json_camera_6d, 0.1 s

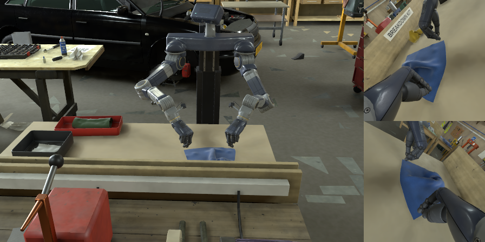R 22 125 1817, 1 91 42, 77 26 -59, 0, tips 16 52 121, 24 46 124, 6 41 120, -10 43 56, -22 42 51. L 252 120 1826, 0 91 42, 75 -28 59, 0, tips 16 -47 124, 26 -47 125, 6 -46 125, -10 -43 56, -22 -42 51. Base. Camera 1744, -1 -90 -43
{"right": {"position": [0.022, 0.125, 1.817], "rotation": [0.640, -0.328, 0.695, 0.769, 0.259, -0.585], "gripper": 0.000, "thumb": [0.016, 0.052, 0.121], "index": [0.024, 0.046, 0.124], "middle": [0.006, 0.041, 0.120], "ring": [-0.010, 0.043, 0.056], "little": [-0.022, 0.042, 0.051]}, "left": {"position": [0.252, 0.120, 1.826], "rotation": [-0.657, -0.316, 0.684, 0.754, -0.281, 0.594], "gripper": 0.000, "thumb": [0.016, -0.047, 0.124], "index": [0.026, -0.047, 0.125], "middle": [0.006, -0.046, 0.125], "ring": [-0.010, -0.043, 0.056], "little": [-0.022, -0.042, 0.051]}, "base": [0.000, 0.000, 0.000]}

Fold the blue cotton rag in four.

{"right": {"position": [0.023, 0.119, 1.814], "rotation": [0.640, -0.330, 0.694, 0.768, 0.264, -0.583], "gripper": 0.000, "thumb": [0.014, 0.043, 0.124], "index": [0.024, 0.050, 0.126], "middle": [0.006, 0.051, 0.126], "ring": [-0.010, 0.041, 0.063], "little": [-0.021, 0.040, 0.057]}, "left": {"position": [0.251, 0.115, 1.822], "rotation": [-0.657, -0.325, 0.680, 0.754, -0.288, 0.591], "gripper": 0.000, "thumb": [0.015, -0.043, 0.124], "index": [0.024, -0.050, 0.126], "middle": [0.006, -0.051, 0.125], "ring": [-0.010, -0.041, 0.062], "little": [-0.021, -0.040, 0.056]}, "base": [0.000, 0.000, 0.000]}
